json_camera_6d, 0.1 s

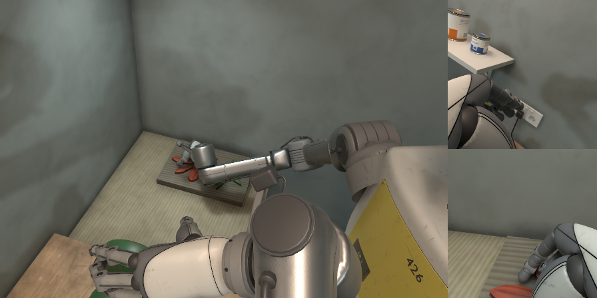R -169 37 1383, -62 45 65, 33 -60 73, 24, tips 14 22 134, 17 77 135, 7 48 70, -12 46 62. L -104 118 460, -48 -6 88, 84 -32 43, 104, tips 9 10 133, 25 -112 135, 6 -113 135, -11 -113 131. Camera 1039, 9 -72 -69
{"right": {"position": [-0.169, 0.037, 1.383], "rotation": [-0.714, -0.663, -0.223, 0.330, -0.600, 0.729], "gripper": 0.024, "thumb": [0.014, 0.022, 0.134], "index": [0.017, 0.077, 0.135], "middle": [0.007, 0.048, 0.070], "ring": [-0.012, 0.046, 0.062]}, "left": {"position": [-0.104, 0.118, 0.460], "rotation": [-0.256, -0.945, -0.203, 0.841, -0.321, 0.435], "gripper": 0.104, "thumb": [0.009, 0.010, 0.133], "index": [0.025, -0.112, 0.135], "middle": [0.006, -0.113, 0.135], "ring": [-0.011, -0.113, 0.131]}}

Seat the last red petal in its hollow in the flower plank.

{"right": {"position": [-0.167, 0.022, 1.369], "rotation": [-0.714, -0.663, -0.224, 0.329, -0.601, 0.728], "gripper": 0.035, "thumb": [0.012, 0.016, 0.134], "index": [0.016, 0.085, 0.135], "middle": [0.007, 0.046, 0.077], "ring": [-0.011, 0.045, 0.068]}, "left": {"position": [-0.104, 0.117, 0.460], "rotation": [-0.254, -0.945, -0.204, 0.841, -0.321, 0.435], "gripper": 0.104, "thumb": [0.009, 0.010, 0.133], "index": [0.025, -0.112, 0.135], "middle": [0.006, -0.113, 0.135], "ring": [-0.011, -0.113, 0.131]}}
